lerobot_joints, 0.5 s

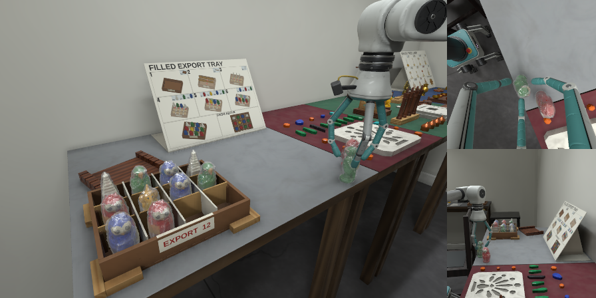R joints 144 78 -120 138 105 -93 111, 439 -330 66, 0 0 -100, 60 -80 0, 52, tips 0 -33 199, 28 16 199, -28 16 200. Torso joints 208. Base. Camera 211 219 320, 74 -53 -41, -58 -81 -1
{"j1.pos": 144.0, "j2.pos": 78.0, "j3.pos": -119.7, "j4.pos": 137.9, "j5.pos": 104.5, "j6.pos": -92.7, "j7.pos": 111.3, "grip.pos": 30, "thumb_x.pos": 0.0, "thumb_y.pos": -32.9, "thumb_z.pos": 199.3, "index_x.pos": 28.4, "index_y.pos": 16.2, "index_z.pos": 199.4, "middle_x.pos": -27.9, "middle_y.pos": 16.2, "middle_z.pos": 199.8, "t1.pos": 208.2, "forward.pos": 0.0, "left.pos": 0.0, "turn_left.pos": 0.0}

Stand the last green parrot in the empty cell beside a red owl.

{"j1.pos": 144.0, "j2.pos": 78.0, "j3.pos": -119.7, "j4.pos": 137.9, "j5.pos": 104.6, "j6.pos": -92.7, "j7.pos": 111.3, "grip.pos": 20, "thumb_x.pos": 0.0, "thumb_y.pos": -23.8, "thumb_z.pos": 199.3, "index_x.pos": 21.0, "index_y.pos": 12.5, "index_z.pos": 199.3, "middle_x.pos": -18.6, "middle_y.pos": 10.6, "middle_z.pos": 199.7, "t1.pos": 208.2, "forward.pos": 0.0, "left.pos": -0.1, "turn_left.pos": 0.0}
